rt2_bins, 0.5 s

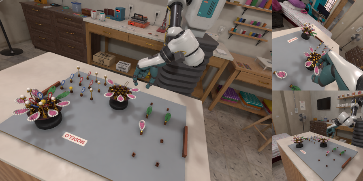R 540 -315 155, 8 -4 -100, -11 -99 3, 20, tips 15 23 125, 15 71 126, 6 44 74, -10 40 66, -21 39 59. Base. Camera 1015 -361 475, -80 5 -60, -7 98 16

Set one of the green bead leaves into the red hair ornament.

0 141 167 91 128 129 99 202 128 128 128 128 128 128 128 128 128 128 128 128 128 128 128 128 128 128
